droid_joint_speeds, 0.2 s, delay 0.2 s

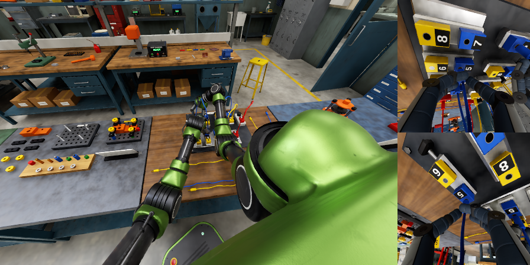R joints 35 42 69 53 -93 140, 650 -455 109, 0 41 -91, -91 -38 -18, 4, tips 0 -12 143, 12 0 142, -12 17 146. L joints -55 49 53 -11 -45 -138, 526 -444 105, 2 -47 -88, 90 -38 22, 4, tips 0 13 143, 12 0 142, -12 -17 146. Torso joints 589. Base. Head -38 48. Camera 96 -52 732, 52 -40 -75, -61 -79 0

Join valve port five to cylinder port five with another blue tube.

[0.00, 0.00, 0.01, 0.00, 0.00, 0.00, 0.89, 0.000, -0.007, 0.000, 0.000, 0.006, 0.004, 0.000, 0.000, 0.000, 0.00, 0.00, 0.01, 0.00, 0.00, 0.00, 0.89, 0.000, 0.007, 0.003, 0.000, -0.007, 0.001, 0.000, 0.000, 0.000, 0.000, 0.000, 0.000, 0.00, 0.00, 0.00]
